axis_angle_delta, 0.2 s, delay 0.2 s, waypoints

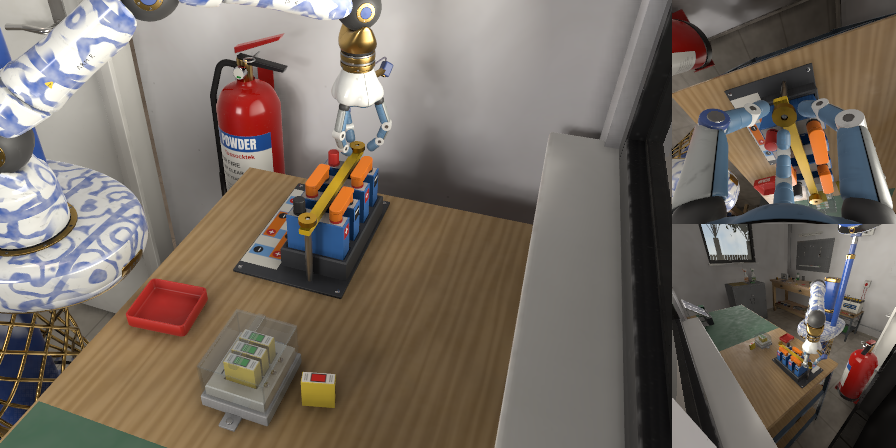R 538 345 141, 0 1 -100, 67 -75 0, 38, tips 0 -27 146, 23 13 146, -23 13 146. Base. Camera 825 -586 692, -26 75 -61, 94 33 0

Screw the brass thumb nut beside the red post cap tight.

position: 0.0 0.0 -0.1; rotation: 0.00 0.00 1.00 54.6; gripper: 3.9; thumb: 0.0 0.0 0.0; index: 0.0 0.0 0.0; middle: 0.0 0.0 0.0
base: 0.0 0.0 0.0
